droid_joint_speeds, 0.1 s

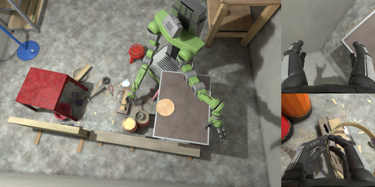R joints -20 6 32 41 3 -48 109, 652 -23 125, 61 10 -78, 28 -95 10, 0, tips 18 -6 146, 18 7 146, -18 10 147, -18 -10 146. L joints 63 91 16 37 53 -133 68, 403 803 803, 33 53 -78, -7 -81 -58, 126, tips 18 74 147, 18 -74 147, -18 -74 147, -18 74 147. Torso joints 107. Camera 861 624 2246, -17 -28 -95, -74 67 -6

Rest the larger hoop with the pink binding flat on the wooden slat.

[-0.10, 0.21, -0.15, -0.17, -0.14, 0.10, 0.15, 1.00, 0.000, 0.000, 0.000, 0.000, 0.000, 0.000, 0.000, 0.000, 0.000, 0.000, 0.000, 0.000, 0.00, 0.00, 0.00, 0.00, 0.00, 0.00, 0.00, 0.00, 0.000, 0.000, 0.000, 0.000, 0.000, 0.000, 0.000, 0.000, 0.000, 0.000, 0.000, 0.000, 0.000]
